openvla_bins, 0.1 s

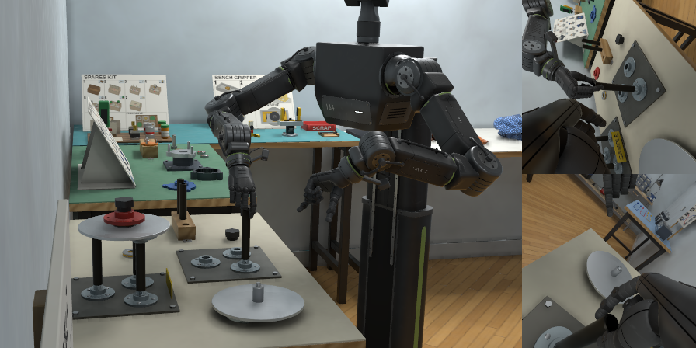R -36 98 1866, -2 98 21, 21 21 -96, 3, tips 6 29 105, 22 50 105, 5 38 58, -8 35 52, -18 34 47. L 121 89 1696, -48 86 -17, 60 18 -78, 61, tips 13 11 103, 13 -89 104, 5 -37 63, -8 -34 56, -18 -33 50. Base. Camera 649, 2 -98 -21

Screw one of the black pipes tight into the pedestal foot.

128 128 128 128 128 128 0 128 128 128 127 128 128 128 128 128 128 128 128 128 128 128 128 128 128 128 128 128 194 128 128 128 128 128 128 128 128 128 128 128 128 128 128 128 128 128 128
